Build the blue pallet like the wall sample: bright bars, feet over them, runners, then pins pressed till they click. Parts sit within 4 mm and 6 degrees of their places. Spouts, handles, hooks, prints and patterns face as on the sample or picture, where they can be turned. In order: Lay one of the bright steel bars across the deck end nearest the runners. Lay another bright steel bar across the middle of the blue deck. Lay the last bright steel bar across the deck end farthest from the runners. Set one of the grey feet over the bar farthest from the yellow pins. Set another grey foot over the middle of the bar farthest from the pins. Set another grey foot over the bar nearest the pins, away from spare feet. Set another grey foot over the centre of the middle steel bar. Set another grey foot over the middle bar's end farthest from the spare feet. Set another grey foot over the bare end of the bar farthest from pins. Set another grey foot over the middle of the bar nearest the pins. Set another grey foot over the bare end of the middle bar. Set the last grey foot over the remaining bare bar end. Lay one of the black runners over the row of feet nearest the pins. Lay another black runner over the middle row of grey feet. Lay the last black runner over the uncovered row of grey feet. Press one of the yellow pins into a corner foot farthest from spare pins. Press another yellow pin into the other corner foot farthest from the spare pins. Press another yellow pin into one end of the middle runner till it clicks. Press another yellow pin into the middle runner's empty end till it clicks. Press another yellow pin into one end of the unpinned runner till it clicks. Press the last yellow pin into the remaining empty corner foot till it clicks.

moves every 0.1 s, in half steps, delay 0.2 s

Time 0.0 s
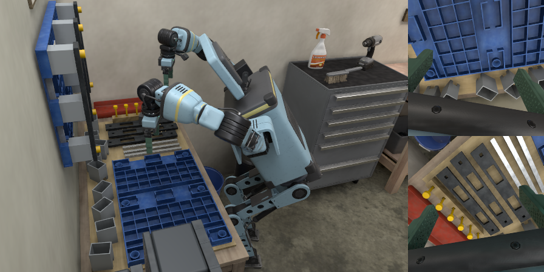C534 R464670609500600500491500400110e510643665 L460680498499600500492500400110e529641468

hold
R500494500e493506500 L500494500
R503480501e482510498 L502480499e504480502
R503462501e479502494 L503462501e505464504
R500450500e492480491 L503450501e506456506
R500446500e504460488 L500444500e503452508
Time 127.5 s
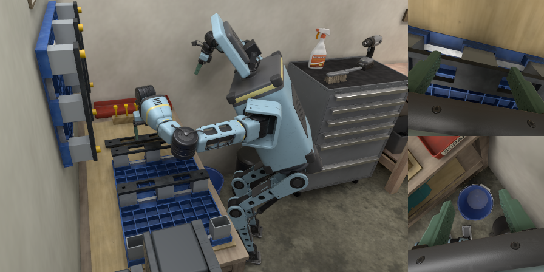C534 R498693701463593504511500599061e578668740 L444713557501600500594500533090e489676494

L464538597
L466546590
L470552580500498500500
L477556559
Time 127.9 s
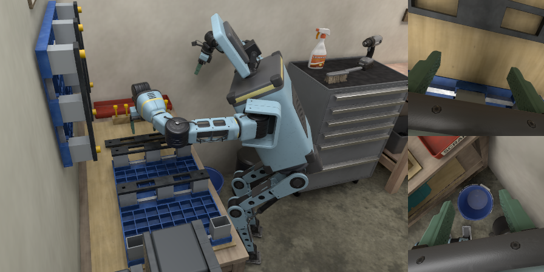C534 R498693701463593504511500599061e578668740 L436720579501600500594499533090e481678515

L486552536501500502500
L493534514
hold
hold
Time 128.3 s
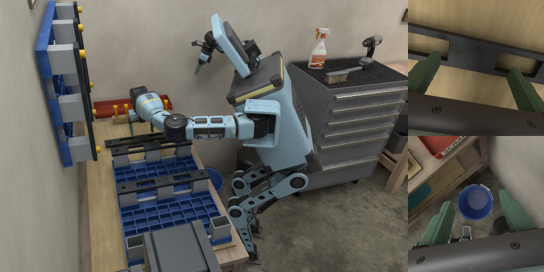C534 R498693701463593504511500599061e578668740 L432732590501600500594499534090e480683530

hold
L499522498
L496544498499500503500
L496548498
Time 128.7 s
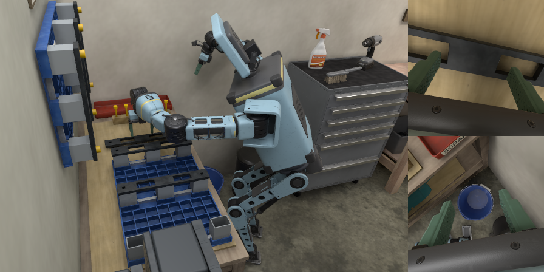C534 R498693701463593504511500599061e578668740 L432732590500600500594500534090e480684530

L499534498
L500518500
L500506500
hold
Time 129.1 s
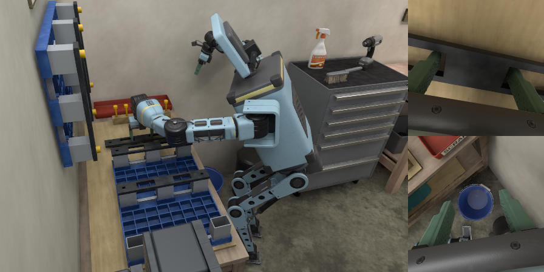C534 R498693701463593504511500599061e578668740 L431741590499600500594501534090e480688530

hold
L500500500500500500460
L500498500500500500460
L500498500500500500460
L500500500500500500490
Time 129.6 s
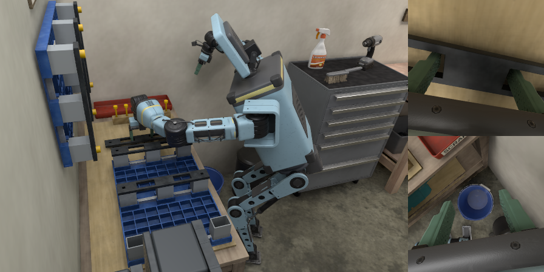C534 R498693701463593504511500599061e578668740 L431742590499600500594501534085e480688530

L501492497500500500490
L503462493500500500490
L506426484
L513408465e501452458
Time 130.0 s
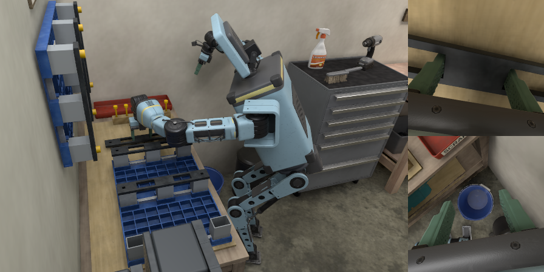C534 R498693701463593504511500599061e578668740 L431741590499600500594501534075e480688530

L519412446e506452441
L524424428e513468426
L530436415e519480417
L534450407e524480414
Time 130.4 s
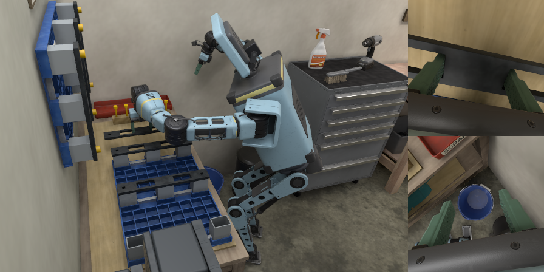C534 R498693701463593504511500599061e578668740 L434724583498600500594501534075e480679521

L535460402
L536468399
L536474399
L538480398499502498500
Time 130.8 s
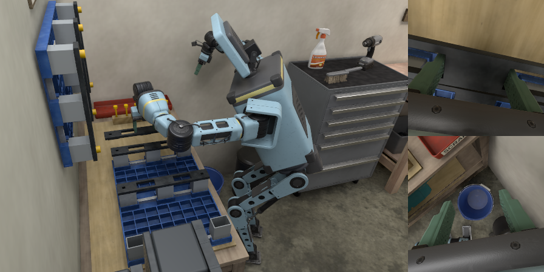C534 R498693701463593504511500599061e578668740 L441712563499600500594501534075e486675502

L536486396
L536488396
L536492396
L536494396
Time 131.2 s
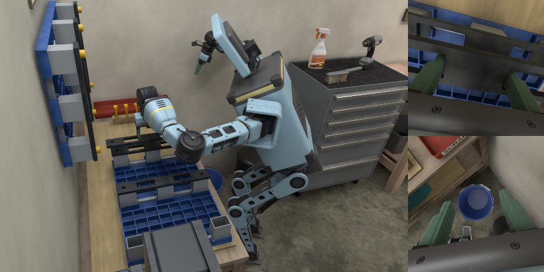C534 R498693701463593504511500599061e578668740 L449708540499600500595501533075e497675483

L538496398
L538498398
L536500396
L536504396
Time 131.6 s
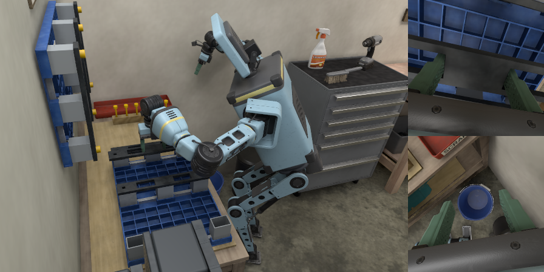C534 R498693701463593504511500599061e578668740 L456706520499600500595501533075e512675468

L536506396
L536506396
L536506396499500498500
L538508398
